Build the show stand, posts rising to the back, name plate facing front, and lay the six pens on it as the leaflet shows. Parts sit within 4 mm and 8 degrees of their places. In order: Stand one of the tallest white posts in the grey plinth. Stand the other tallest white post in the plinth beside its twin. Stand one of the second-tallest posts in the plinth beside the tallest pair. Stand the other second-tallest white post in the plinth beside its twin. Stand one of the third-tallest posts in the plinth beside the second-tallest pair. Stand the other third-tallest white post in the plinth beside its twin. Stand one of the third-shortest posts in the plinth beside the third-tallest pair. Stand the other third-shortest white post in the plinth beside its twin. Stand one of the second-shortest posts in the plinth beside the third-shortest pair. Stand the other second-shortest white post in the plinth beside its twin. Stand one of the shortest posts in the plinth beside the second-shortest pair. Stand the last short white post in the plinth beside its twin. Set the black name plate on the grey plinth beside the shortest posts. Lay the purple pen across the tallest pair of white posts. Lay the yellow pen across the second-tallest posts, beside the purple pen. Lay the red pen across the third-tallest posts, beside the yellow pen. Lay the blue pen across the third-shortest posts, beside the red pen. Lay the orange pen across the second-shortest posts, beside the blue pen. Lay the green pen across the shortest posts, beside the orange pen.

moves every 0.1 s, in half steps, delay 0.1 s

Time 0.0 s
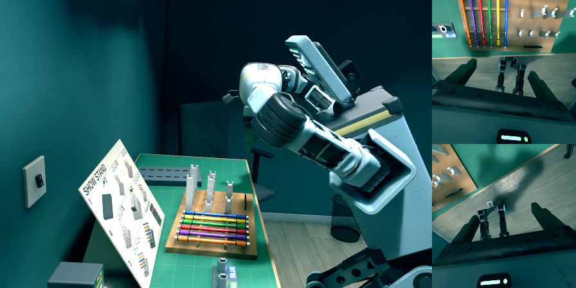C515 R561590628500600500526500597110e604548690 L533579538500600500526500597110e538543464

hold
B500499503
B500497511
B499493523
B499490534
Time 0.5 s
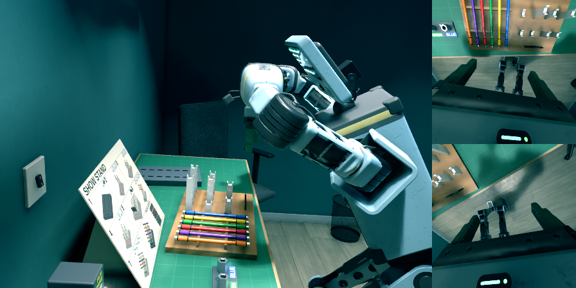C515 R559590627501600500523500597110e600548690 L534580536500600500523500597110e542543462

B499487545
B499484554
B499482562
B499480569
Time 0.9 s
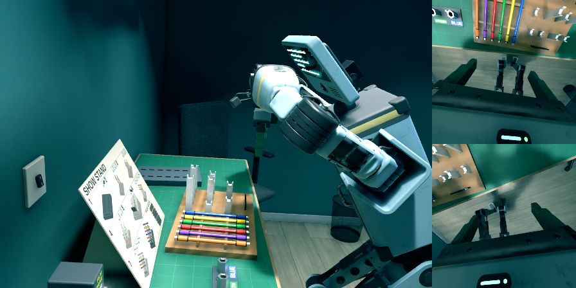C515 R551590619500600500507500600110e582548688 L540579526500600500507500600110e559543454

B499479574
B499477577
B499477579
B500477580
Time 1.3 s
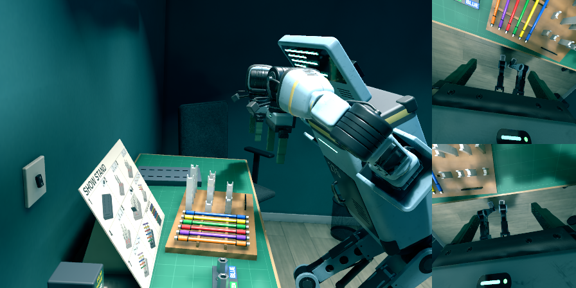C515 R540590605500600500481500598110e555548681 L553579512500600500481500598110e586543447

B500477578
B499478575
B499480570
B499482563
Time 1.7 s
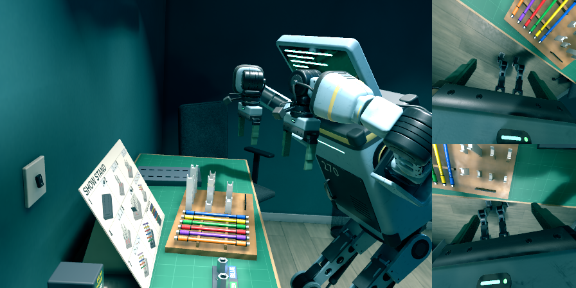C515 R534590593500600501463500593110e531548668 L565579504500600500463500593110e614543447

B499484555
B499487547
B499489537
B499492526
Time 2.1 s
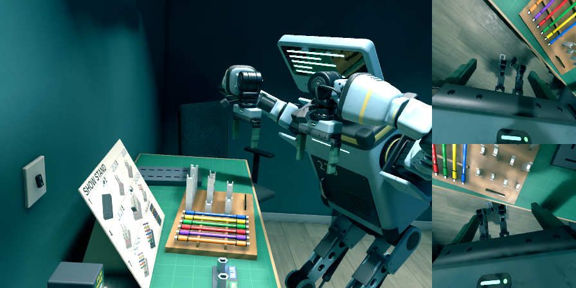C515 R531590582500600501450500586110e518548657 L575579499500600500450500586110e631543450

B500496514
hold
hold
hold
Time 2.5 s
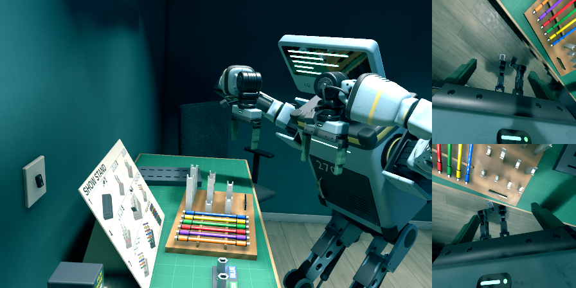C515 R531590580500600501448500585110e515548655 L576579498500600500448500585110e634543451

hold
hold
hold
hold
R481496504500508504460
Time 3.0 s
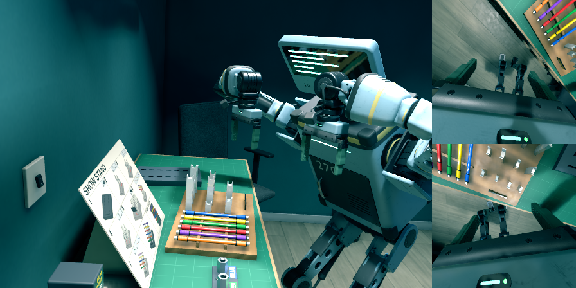C515 R531590581500600501448500585110e515548655 L576579499500600500448500585110e634543451

R462496511499518510460
R443514513499526514460
R429536514500532519460
R421546512498534520460
